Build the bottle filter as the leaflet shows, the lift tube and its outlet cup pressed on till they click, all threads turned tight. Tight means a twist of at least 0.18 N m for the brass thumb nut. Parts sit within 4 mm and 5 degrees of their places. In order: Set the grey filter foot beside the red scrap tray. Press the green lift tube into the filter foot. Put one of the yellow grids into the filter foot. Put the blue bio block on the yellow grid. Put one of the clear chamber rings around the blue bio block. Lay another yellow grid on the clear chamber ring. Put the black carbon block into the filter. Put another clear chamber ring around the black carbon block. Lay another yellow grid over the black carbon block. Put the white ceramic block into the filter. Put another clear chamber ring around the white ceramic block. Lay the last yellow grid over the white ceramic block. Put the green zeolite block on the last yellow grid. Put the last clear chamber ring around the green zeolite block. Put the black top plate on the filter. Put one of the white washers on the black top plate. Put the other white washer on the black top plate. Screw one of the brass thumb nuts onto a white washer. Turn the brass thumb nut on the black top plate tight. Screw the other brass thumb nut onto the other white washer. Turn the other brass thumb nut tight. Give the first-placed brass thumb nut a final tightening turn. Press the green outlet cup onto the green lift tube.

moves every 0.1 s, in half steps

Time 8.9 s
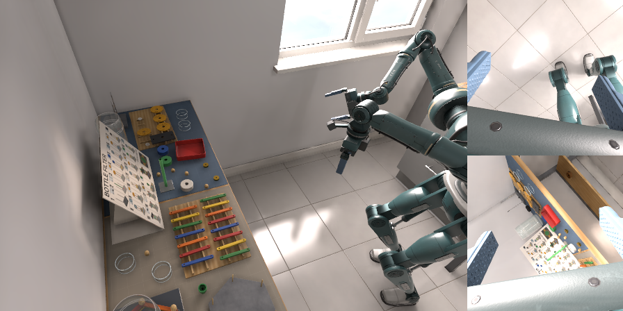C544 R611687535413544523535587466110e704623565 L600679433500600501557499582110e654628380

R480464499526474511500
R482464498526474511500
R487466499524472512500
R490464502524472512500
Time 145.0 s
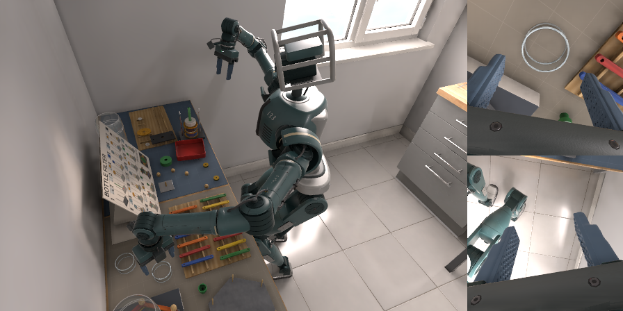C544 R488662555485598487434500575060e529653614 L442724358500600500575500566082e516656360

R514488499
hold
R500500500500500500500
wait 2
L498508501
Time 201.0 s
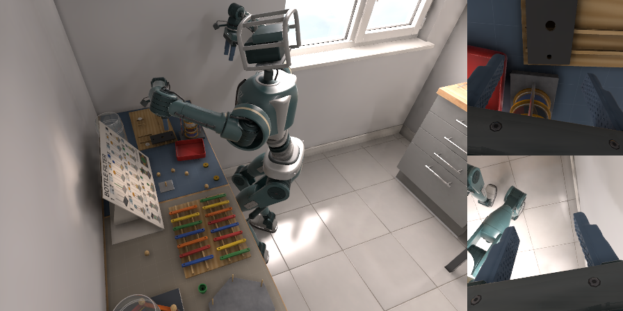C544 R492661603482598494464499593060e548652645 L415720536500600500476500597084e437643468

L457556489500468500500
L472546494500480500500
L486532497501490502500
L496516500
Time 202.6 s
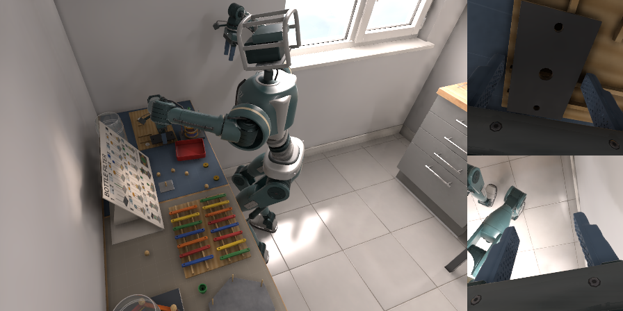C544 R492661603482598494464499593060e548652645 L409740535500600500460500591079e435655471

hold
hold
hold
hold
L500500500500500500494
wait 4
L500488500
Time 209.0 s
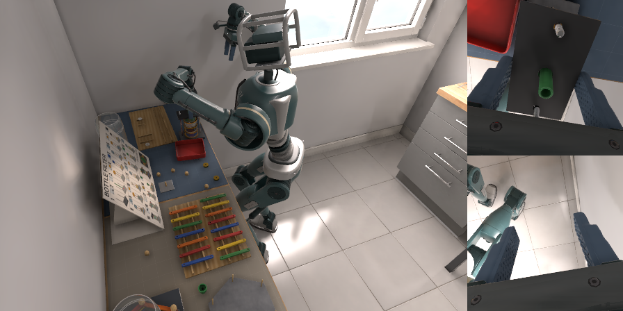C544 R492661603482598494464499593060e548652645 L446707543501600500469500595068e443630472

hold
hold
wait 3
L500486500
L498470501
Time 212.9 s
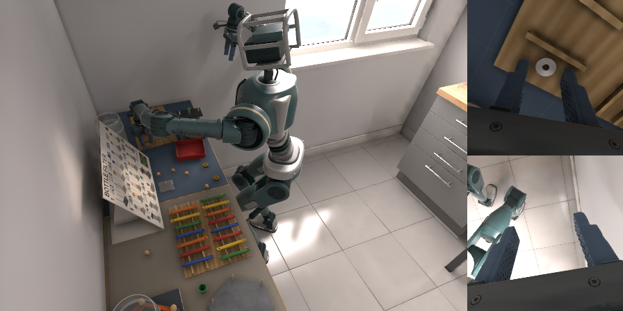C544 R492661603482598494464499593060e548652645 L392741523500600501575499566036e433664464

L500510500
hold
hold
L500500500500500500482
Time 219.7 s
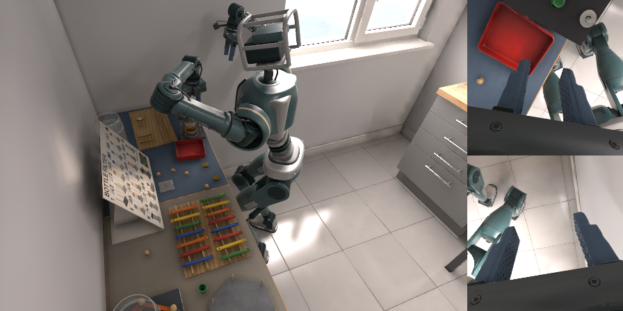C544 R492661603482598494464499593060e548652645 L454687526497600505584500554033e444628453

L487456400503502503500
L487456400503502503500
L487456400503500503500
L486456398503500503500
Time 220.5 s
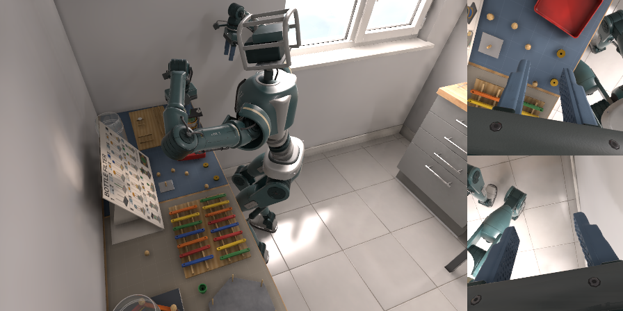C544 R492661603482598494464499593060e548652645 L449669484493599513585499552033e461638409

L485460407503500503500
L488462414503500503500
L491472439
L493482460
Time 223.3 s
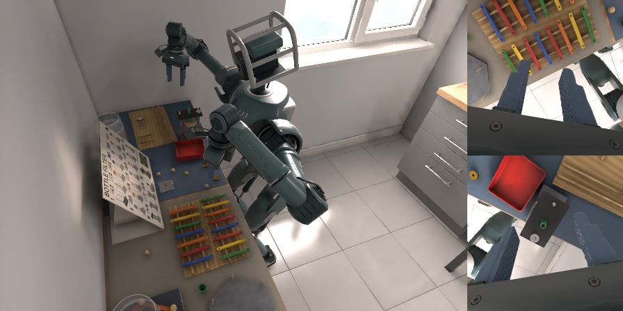C544 R436661536490598484413499550060e452652604 L485661402483598506534500594033e547647363

hold
hold
hold
R491508506500502500476
R481518512502504499500
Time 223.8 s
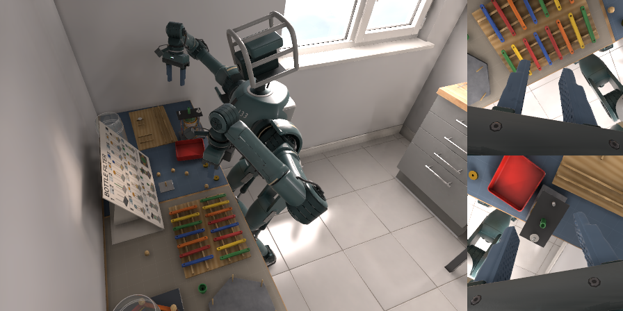C544 R435661536489598484414499551059e453652605 L485661402483598506534500594033e547647363

R465536520501508497500
R451550528503512497500
R438562535503514497500
R432568540503514497500
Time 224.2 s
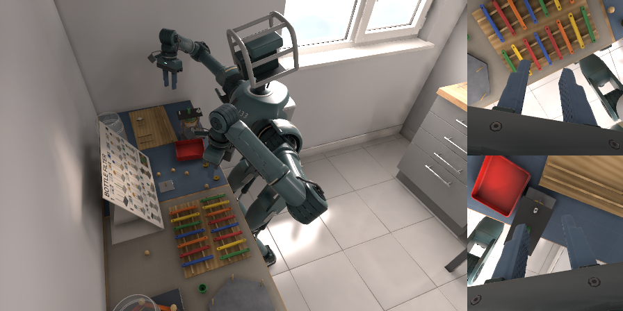C544 R426671542491599486418500557036e456657608 L485661402483598506534500594033e547647363

R430570540504516499500
R429570543506516498500
R428570541505516496500
R430570540503516497500
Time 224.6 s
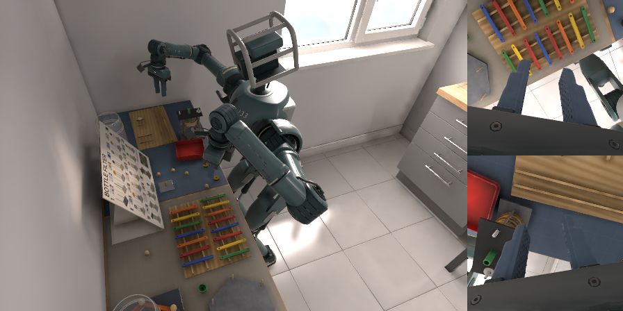C544 R411685550492599490425501566036e458662609 L485661402483598506534500594033e547647363

R430570540504516499500
R430570540504516499500
R429570538504516499500
R427570539505516496500
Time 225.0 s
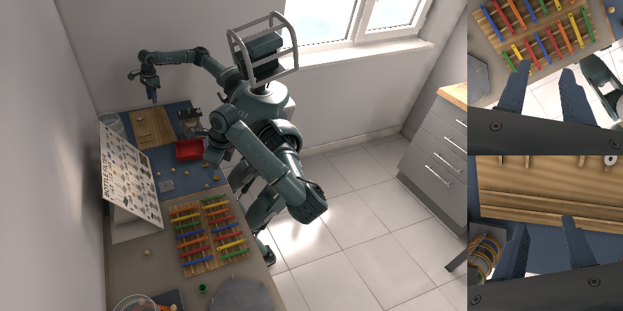C544 R396700559494600493433501574036e456664608 L485661402483598506534500594033e547647363

R427568539505516496500
R429568538504516499500e472506477
R430570540504516499500e466506474
R429570538504516499500e462510468
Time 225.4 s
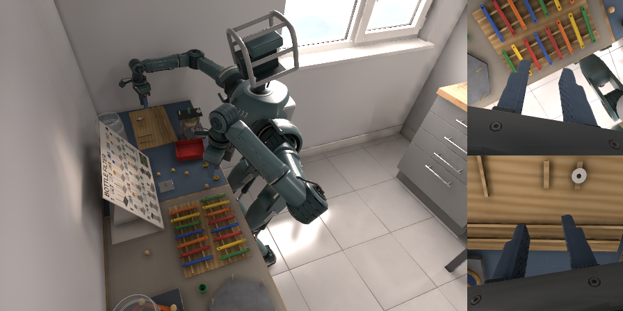C544 R381715568497600497442501581036e450666604 L485661402483598506534500594033e547646362

R436568534504514499500e463514465
R446560527504512499500
R464548518
R483532505
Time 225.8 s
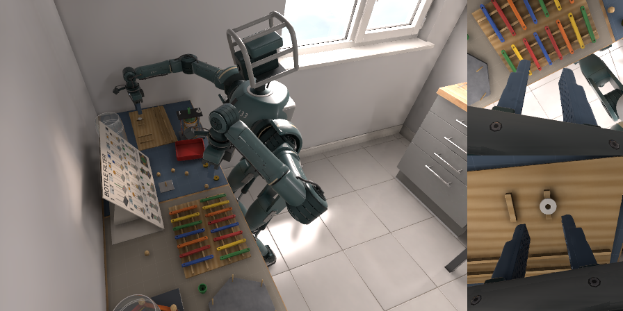C544 R370727574499600499449500586036e443669597 L485661402483598506534500594033e547647363

R494516500
hold
R499500498500502500500
R499500498
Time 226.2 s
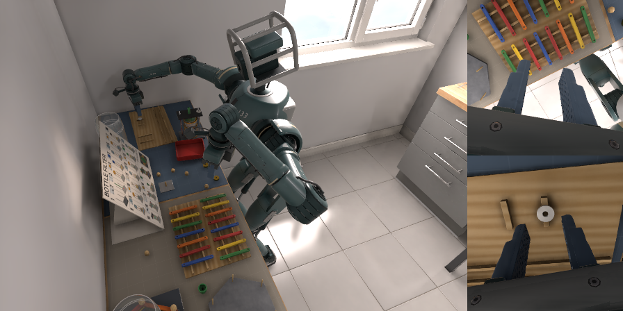C544 R369730574498600499449500586036e442670596 L485661402483598506534500594033e547647363

hold
R500502500
R500510500
R500520500
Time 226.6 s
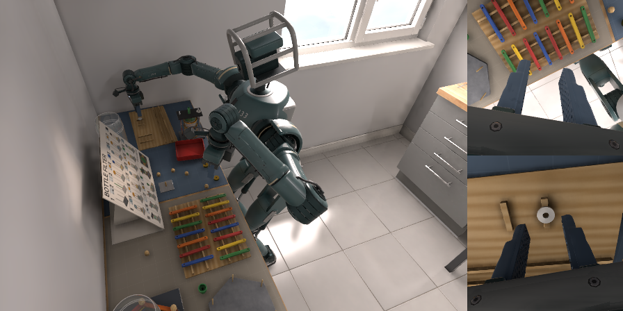C544 R369731574498600499449500586036e442670596 L485661402483598506534500594033e547647363

R500534500
R500542500
R500534500
R500522500
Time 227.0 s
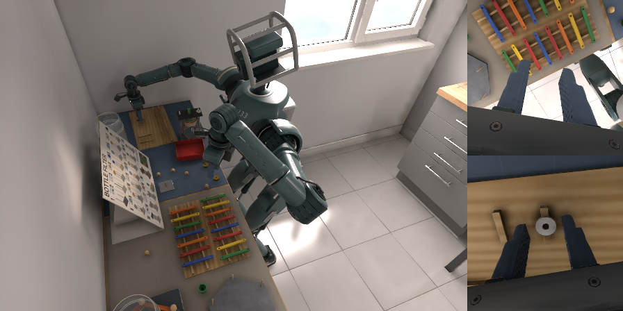C544 R369738574498600499449500586036e442672595 L485661402483598506534500594033e547647363

hold
R500504500
hold
R501500502500500500482
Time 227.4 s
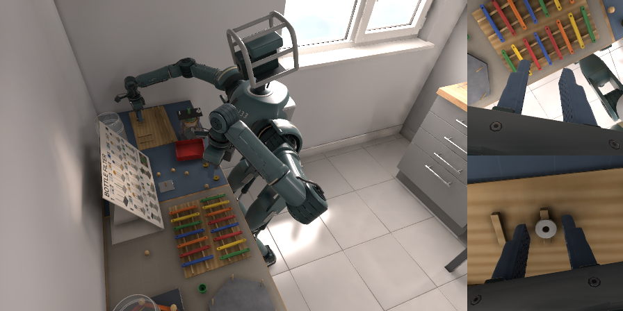C544 R369739574498600499449500586036e442673595 L485661402483598506534500594033e547647363

hold
hold
hold
hold
hold
R500500500500500500495
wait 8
R500488500
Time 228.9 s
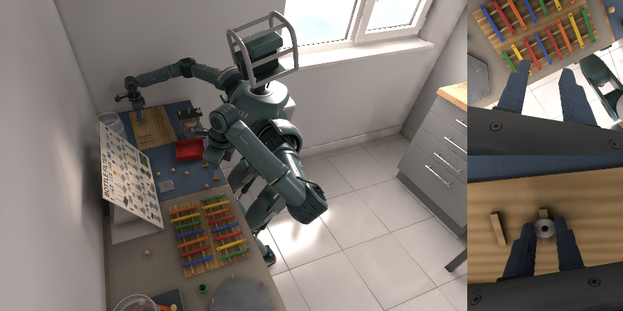C544 R369739574498600499449500586021e442673595 L485661402483598506534500594033e547647363

R501474497
R502452489500498500500
R504436477500496500500
R504422462500494500500
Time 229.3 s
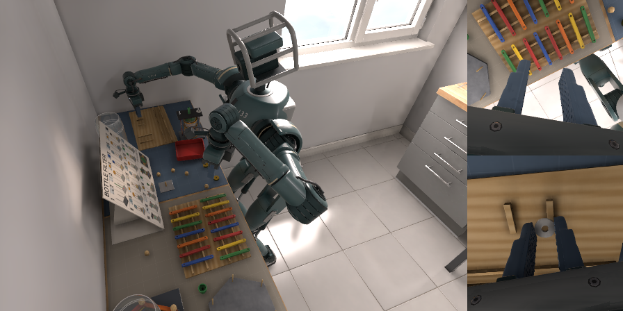C544 R370730572498600499448500585021e442670596 L485661402483598506534500594033e547647363

R505414453500492500500
R505408447500492500500
R505408447500492500500
R505410447500492500500
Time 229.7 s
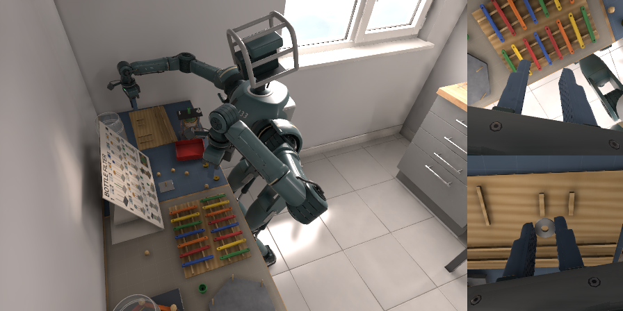C544 R371711561498600499443499582021e440665594 L485661402483598506534500594033e547647363

R506412448500492500500e484464476
R504418451500494500500
R505430457500494500500
R503448469
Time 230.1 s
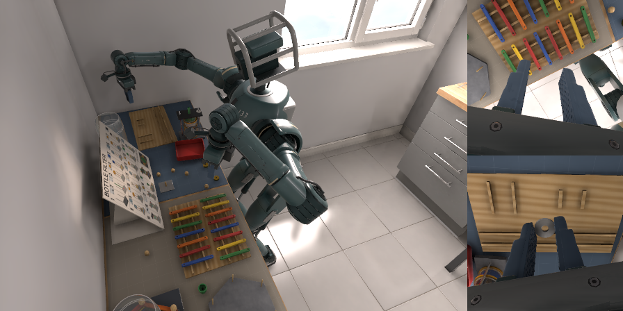C544 R372694551498600499439499579021e437658588 L485661402483598506534500594033e547646363

R502468482500498500500
R501486491
hold
R500500500
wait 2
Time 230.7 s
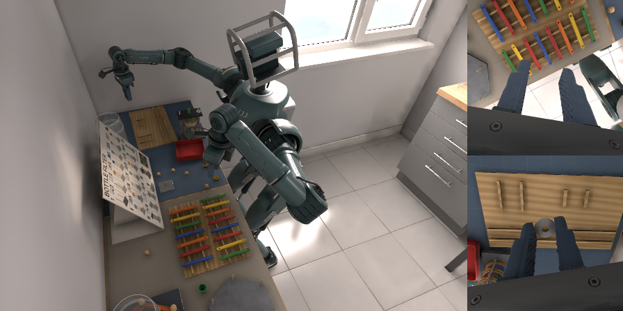C544 R373690549498600499439499579021e436657587 L485661402483598506534500594033e547646363

B499502498
B497506495
B496512492
B494517489
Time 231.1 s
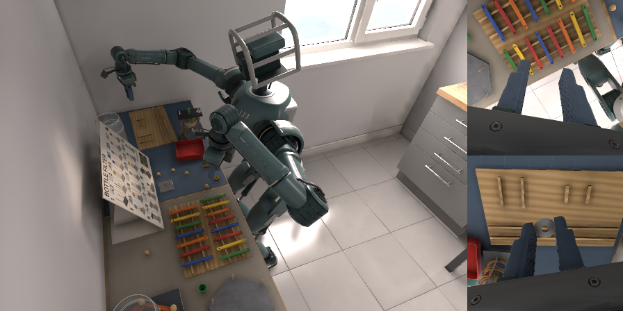C544 R376690549498600499440499580021e438657586 L486661400483598506536500593033e547646361

B492521485
B491524482
B490528480
B489531478
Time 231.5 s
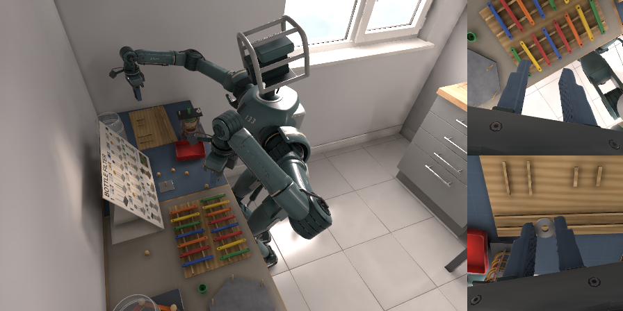C544 R386690549498600499444499583021e450657582 L488661394484598507540500591033e547646352

B488534476
B487536474
B486538473
B486539472
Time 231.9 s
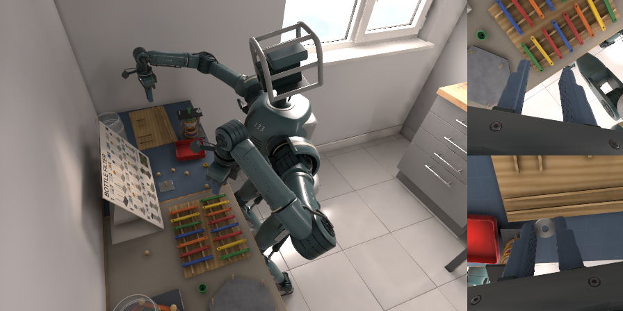C544 R401690547497600500451499587021e466657576 L491661385484598509547500588033e546646339

B486540472
B486540472
B486538473
B487537473
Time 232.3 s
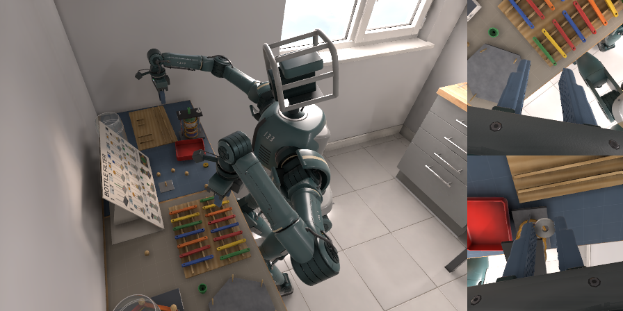C544 R416690544497600500458499591021e484657567 L493661375485598510554500584033e545646325

B487535474
B488532477
B489529479
B491526482
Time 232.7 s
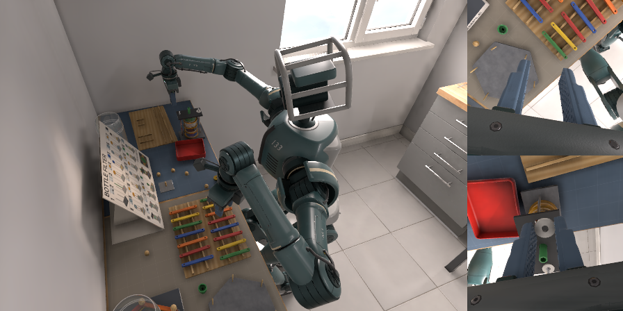C544 R429690540497600500464499593021e499657559 L494661367486598511560500580033e542646313

B492522484
B494518487
B495513490
B497508494
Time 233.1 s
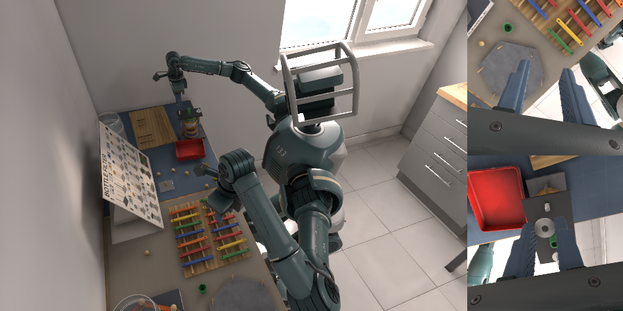C544 R435690538497600500467499594021e507657554 L494661363486598511563500578033e540646306

B498504498
hold
hold
hold
R499502509500502500500
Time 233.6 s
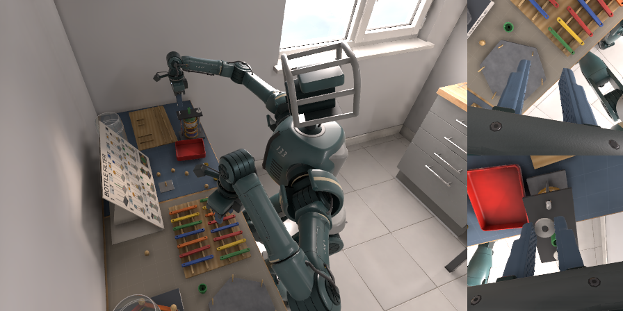C544 R436690538497600500467499595021e508657553 L494661362486598511563500578033e540646305

R500506517
R500514517500502500500
R500518511
R500512504
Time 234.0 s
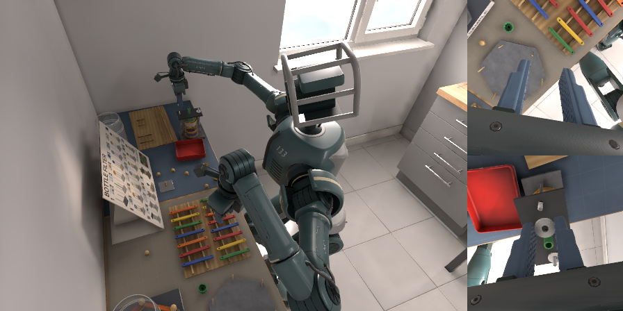C544 R436692541497600500469499595021e508658554 L494661362486598511563500578033e540646305

R500504500
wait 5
R499500498
hold
hold
hold
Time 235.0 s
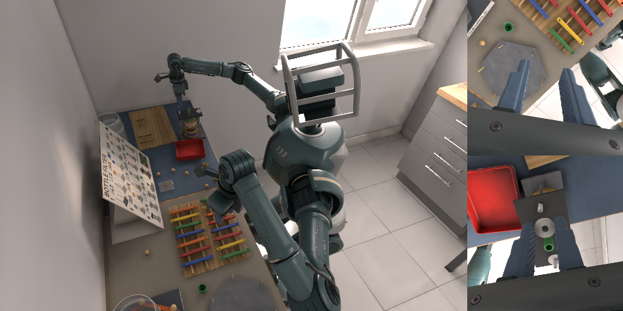C544 R436693541497600500469499595021e508658554 L494661362486598511563500578033e540646305

R497510497
R493520494
R493524492
R493524494
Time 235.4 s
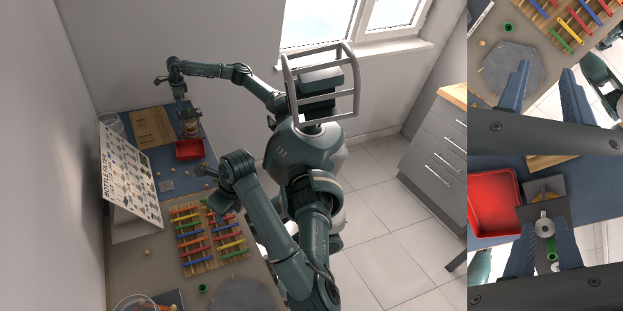C544 R434696539498600500469499595021e508659554 L494661362486598511563500578033e540646305

R496520495
R497516499
R500514500
R500514500
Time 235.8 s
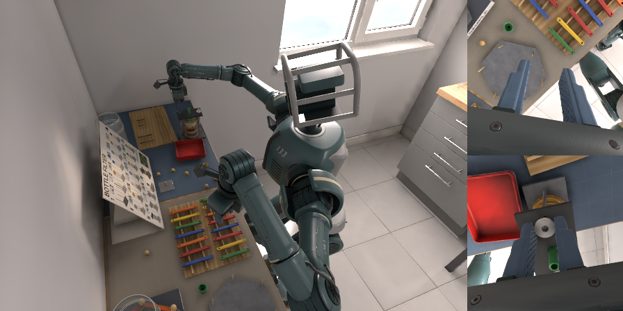C544 R434700539497600500469499595021e507660554 L494661362486598511563500578033e540646305

R500518500
R500520500
R500518500
R500516500
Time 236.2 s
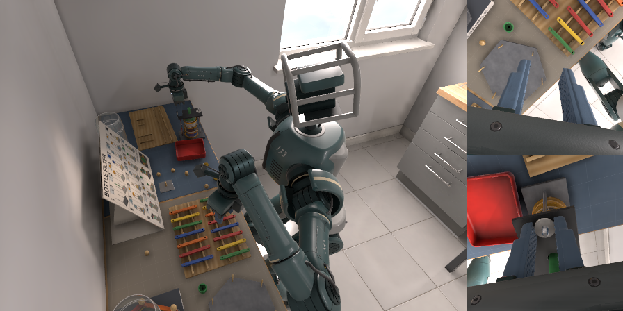C544 R434704539497600500469499595021e508662554 L494661362486598511563500578033e540646305

R500510500
hold
R500500500
hold
R500500500500500500511
hold
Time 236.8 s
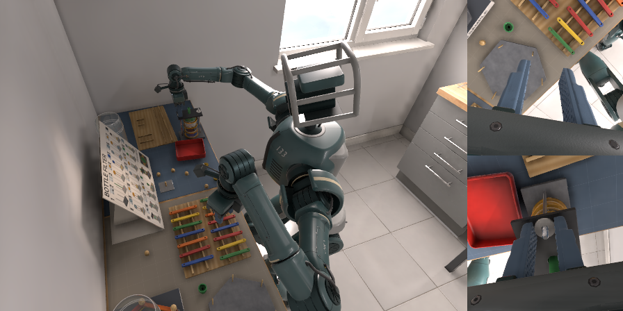C544 R434705539497600500469499595023e508662554 L494661362486598511563500578033e540646305

hold
hold
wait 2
R500488500
R501472497500500500508
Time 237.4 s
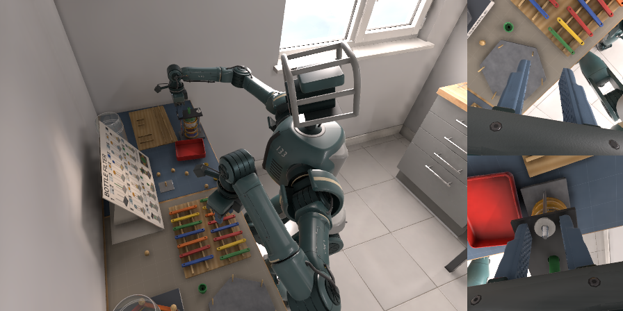C544 R434704539498600500469499595032e508662554 L494661362486598511563500578033e540646305

R509450486
R521436470500502500500
R537442447500504500500
R550460425499504498500
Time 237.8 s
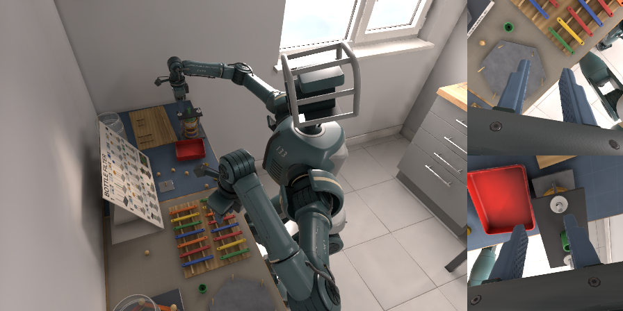C544 R438693533497600500470499595040e509658554 L494661362486598511563500578033e540646305

R560476412499504498500
R561484409499506498500
R561490409500506500500e505490502
R562494407498506501500
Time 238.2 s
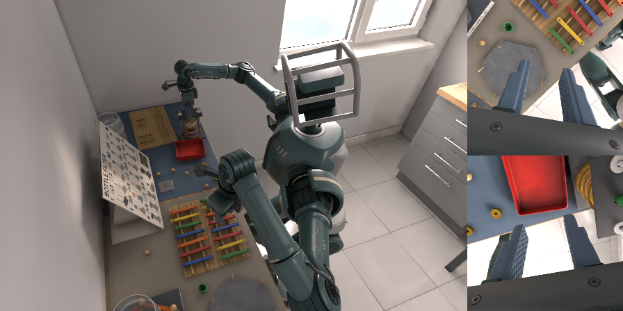C544 R450689514497600500473499596040e510657555 L494661362486598511563500578033e540646305

R562498405
R560502408499504498500
R560510408499506498500
R559522410499506498500
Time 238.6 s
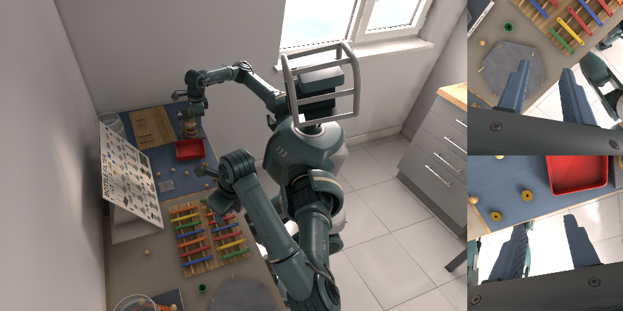C544 R463689495497600500477499597040e507656553 L494661362486598511563500578033e540646305

R555544416499504498500
R549564427499504498500
R541580439e476522482
R533590448e478524483
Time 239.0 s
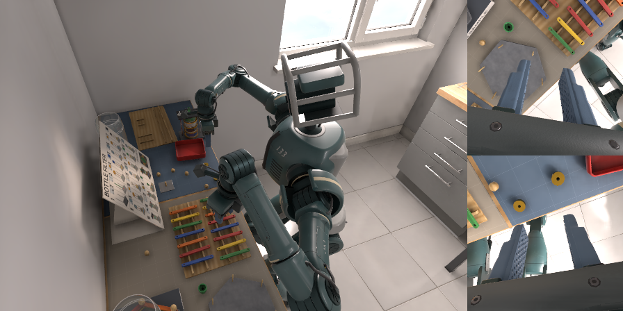C544 R473701479498600500480500598040e502659549 L494661362486598511563500578033e540646305

R531596453498502501500
R529596454
R527588459500502500500
R522580468499502498500
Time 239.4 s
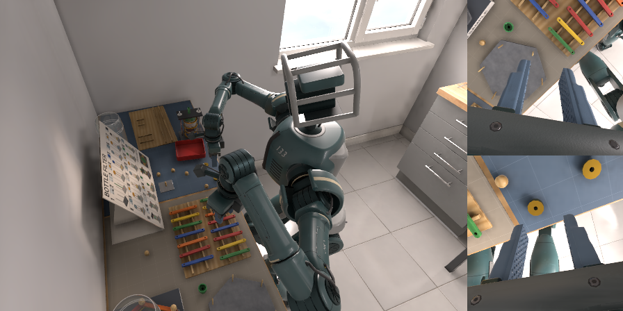C544 R479721470498600500481500598040e496666544 L494661362486598511563500578033e540646305

R515562479
R507540491
R501518497
hold
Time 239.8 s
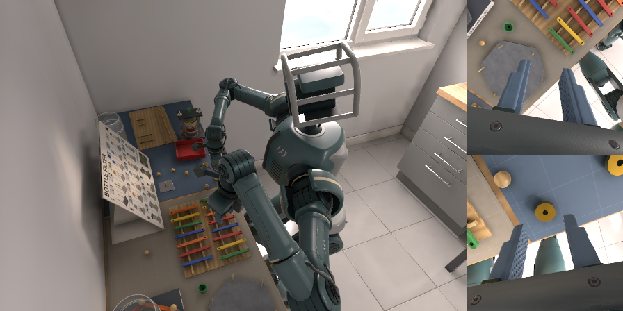C544 R481730467499600499481501598040e495671541 L494661362486598511563500578033e540646305

hold
hold
R500510500
R500522500
R500540500
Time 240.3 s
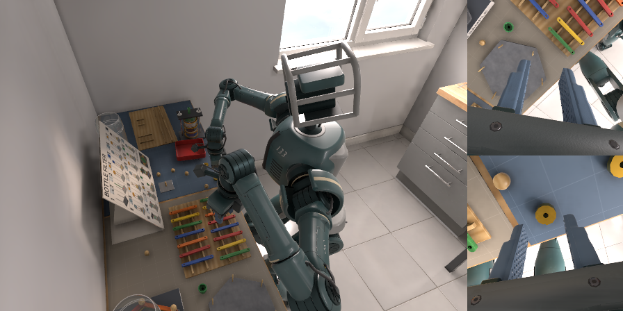C544 R481732467499600499481501598040e495672541 L494661362486598511563500578033e540646305

R498550501
R498544501
R501530502
R500514500
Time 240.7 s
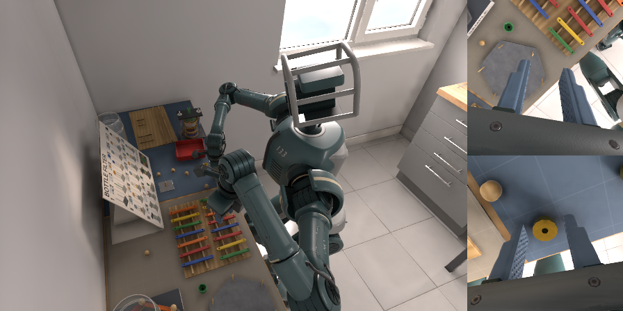C544 R481741467499600499482501598040e495677541 L494661362486598511563500578033e540646305

hold
hold
R500500500501502502460
hold
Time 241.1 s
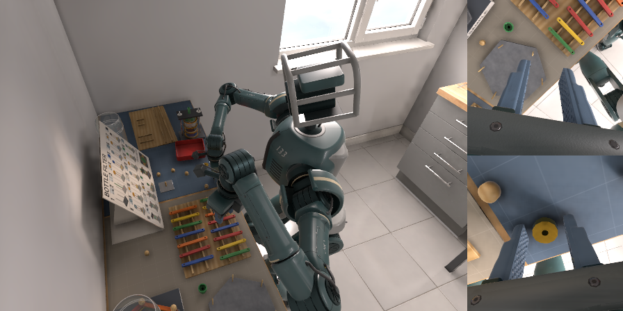C544 R481742467498600499482501598035e495677541 L494661362486598511563500578033e540646305

R500500500500500500500
hold
hold
hold
R500486500
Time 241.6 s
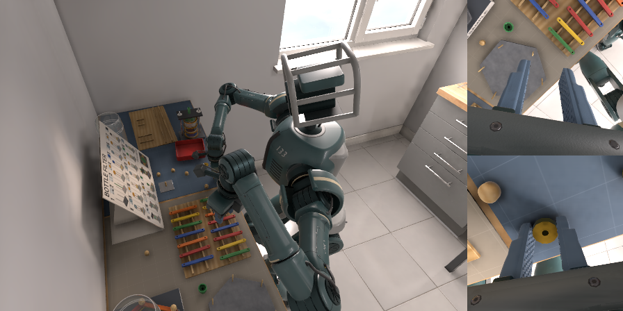C544 R481742467498600499482501598025e495677541 L494661362486598511563500578033e540646305

R500472504e500476506
R492456523500498500500e512466519
R481444544e527464537
R472438567500496500500
